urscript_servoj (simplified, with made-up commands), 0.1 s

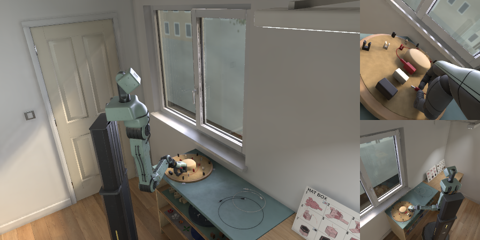R joints -75 -2 93 -27 -55 37, 272 469 28, 11 6 -99, 70 71 12, 0, tips 22 44 128, 25 66 131, 8 53 78, -13 51 70. Torso joints 767. Base. Camera 434 -1442 1381, -7 91 -41, 100 5 -6
servoj([-1.3099, -0.0282, 1.6186, -0.4648, -0.9623, 0.6486])
rq_move(255)
set_thumb([0.022, 0.044, 0.128])
set_index([0.025, 0.066, 0.131])
set_middle([0.008, 0.053, 0.078])
set_ring([-0.013, 0.051, 0.070])
set_torso([0.767])
set_base([0.000, 0.000, 0.0000])

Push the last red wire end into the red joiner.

servoj([-1.2806, -0.0538, 1.6646, -0.4036, -0.9281, 0.4600])
rq_move(254)
set_thumb([0.024, 0.059, 0.120])
set_index([0.028, 0.051, 0.122])
set_middle([0.008, 0.053, 0.077])
set_ring([-0.013, 0.051, 0.068])
set_base([0.000, 0.000, -0.0003])
